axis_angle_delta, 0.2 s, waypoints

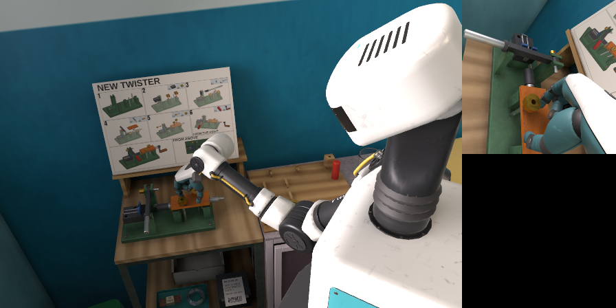R 596 -275 111, 0 0 -100, 98 20 0, 24, tips 15 22 124, 14 78 126, 6 44 74, -10 40 66, -22 39 59. Base. Camera -39 363 911, 48 -65 -59, -83 -55 -7

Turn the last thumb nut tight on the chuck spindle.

position: -1.4 0.3 0.0; rotation: 0.21 0.77 -0.61 0.5; gripper: 2.0; thumb: 0.0 0.0 0.0; index: 0.1 -0.9 -0.1; middle: 0.0 0.0 -0.1; ring: 0.0 0.1 -0.1; little: 0.1 0.0 -0.1
base: 0.0 0.0 0.0
